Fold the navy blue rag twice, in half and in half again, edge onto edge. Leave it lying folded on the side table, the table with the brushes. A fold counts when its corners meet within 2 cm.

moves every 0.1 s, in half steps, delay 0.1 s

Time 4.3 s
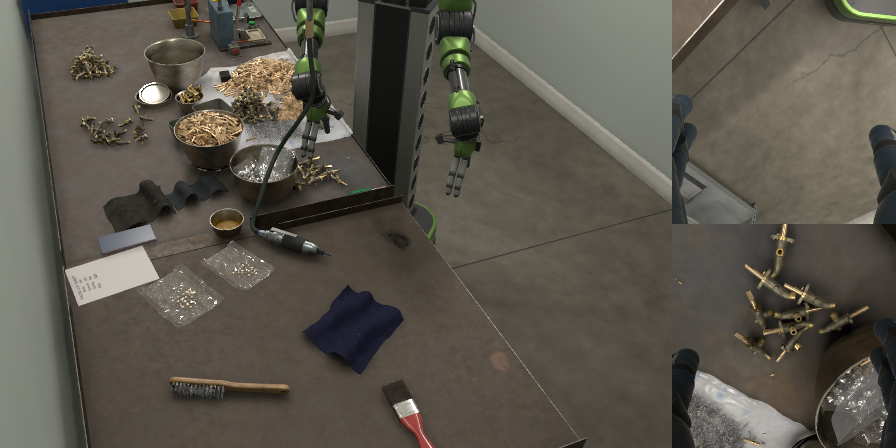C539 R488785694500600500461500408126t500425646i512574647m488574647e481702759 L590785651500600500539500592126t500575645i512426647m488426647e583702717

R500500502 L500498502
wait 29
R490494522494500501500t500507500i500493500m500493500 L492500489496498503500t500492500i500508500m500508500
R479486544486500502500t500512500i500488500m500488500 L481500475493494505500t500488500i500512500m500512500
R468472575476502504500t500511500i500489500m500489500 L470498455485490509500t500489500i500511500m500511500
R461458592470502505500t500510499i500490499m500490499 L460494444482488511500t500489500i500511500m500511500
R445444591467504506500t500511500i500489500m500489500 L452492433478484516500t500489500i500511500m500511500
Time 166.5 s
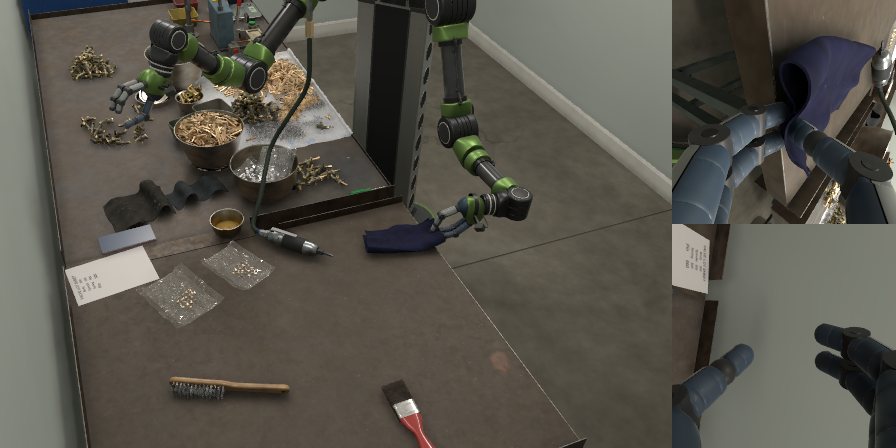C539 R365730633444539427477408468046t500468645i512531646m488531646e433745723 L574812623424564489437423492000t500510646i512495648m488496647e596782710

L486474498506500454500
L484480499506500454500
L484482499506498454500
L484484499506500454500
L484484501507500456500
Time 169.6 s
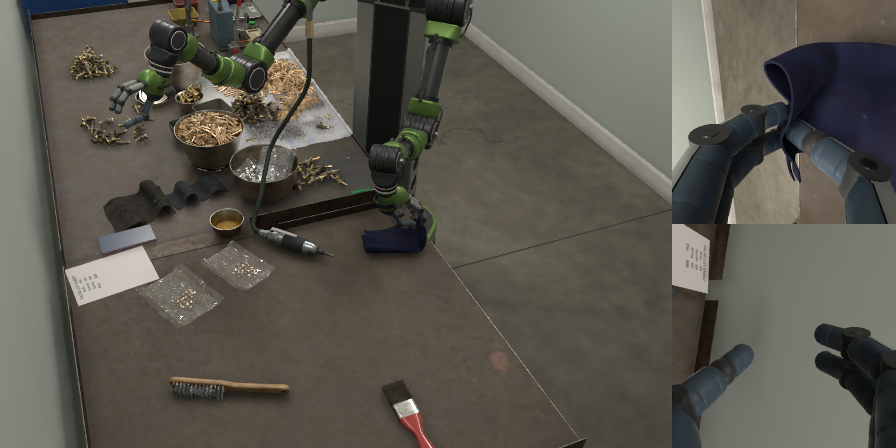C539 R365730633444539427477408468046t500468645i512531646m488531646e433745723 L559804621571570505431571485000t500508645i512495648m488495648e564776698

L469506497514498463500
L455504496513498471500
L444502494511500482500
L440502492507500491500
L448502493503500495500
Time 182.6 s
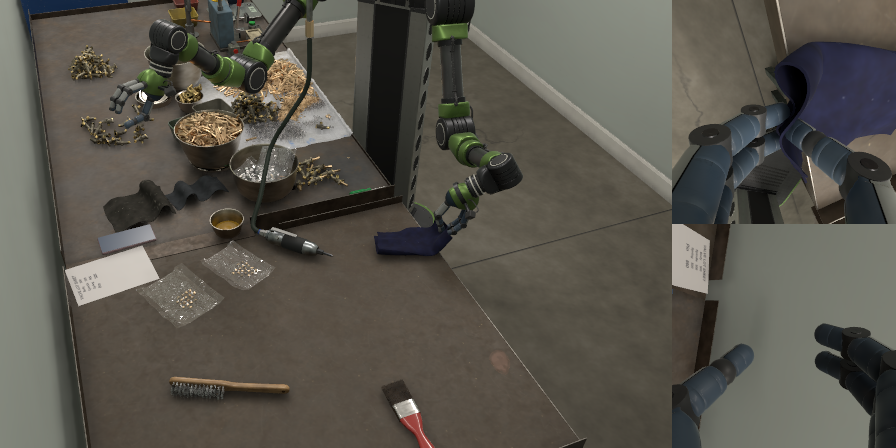C539 R365730633444539427477408468046t500468645i512531646m488531646e433745723 L579805617468595498405468494000t500508645i512496648m488495648e593779701

L527508501496500537500
L527508501496500537500
L527508503496500537500
L525506504496500537500
L523506502498500535500
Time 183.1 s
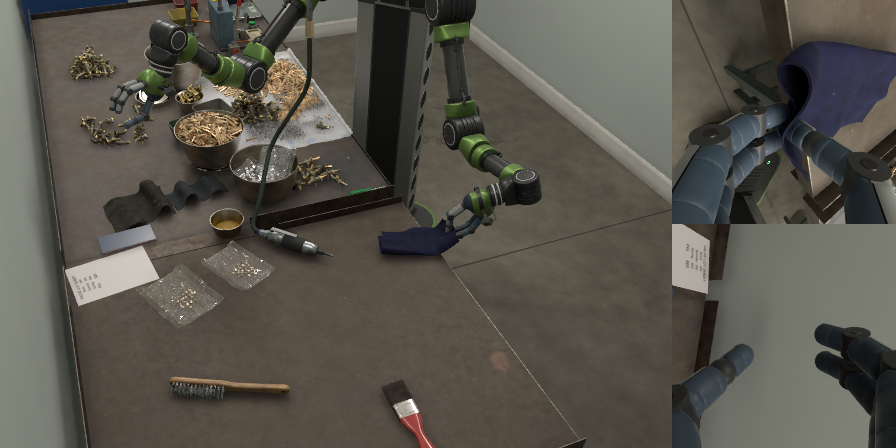C539 R365730633444539427477408468046t500468645i512531646m488531646e433745723 L584807617443582496418443495000t500508645i512496648m488495648e599778701

L521506502497498531500
L513504502499498520500
L507502503500500510500
hold
L500498502
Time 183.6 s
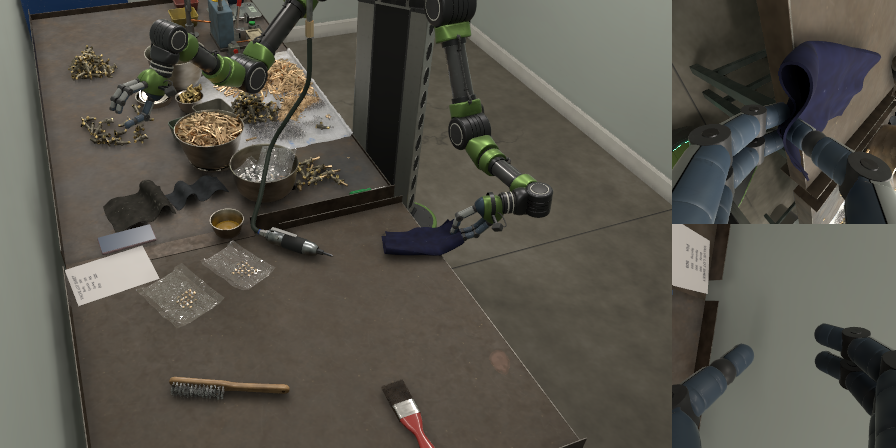C539 R365730633444539427477408468046t500468645i512531646m488531646e433745723 L587808617429571495430429495000t500508645i512496647m488495648e603776700

hold
Lt500498498i500497499m500497499
Lt500506501i500494500m500494500
Lt500506500i500492501m500491501
Li500486504m500486504
Li500486504m500486504
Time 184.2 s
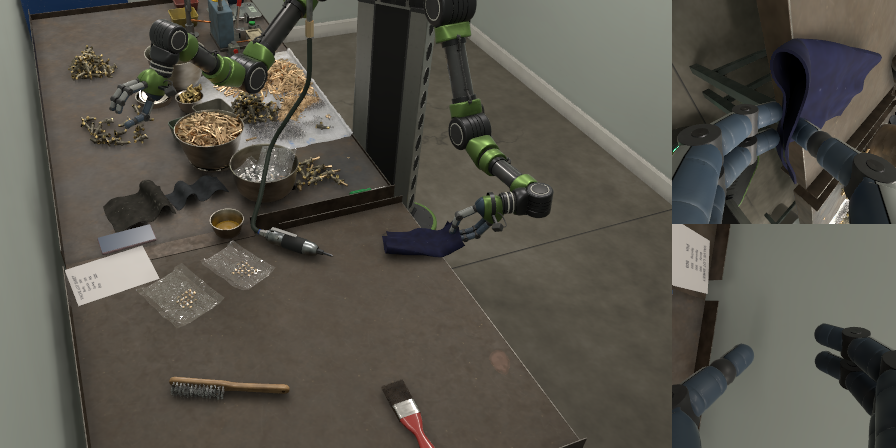C539 R365730633444539427477408468046t500468645i512531646m488531646e433745723 L587808617429571495430429495008t500513645i512489648m488488648e603776699

Li500486503m500486503
Li500485502m500485502
Li500485501m500485501
Li500485501m500486501
Li500486500m500487500
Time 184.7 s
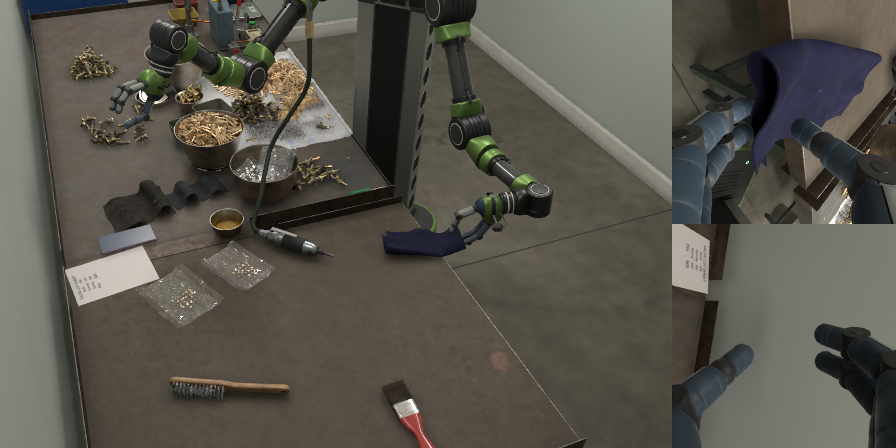C539 R365730633444539427477408468046t500468645i512531646m488531646e433745723 L587808617429571495429429495032t500514645i512466653m488465653e603776699

Li500487499m500488499
Li500489498m500490498
Li500490498m500490498
Li500490498m500490498
Li500489497m500490497
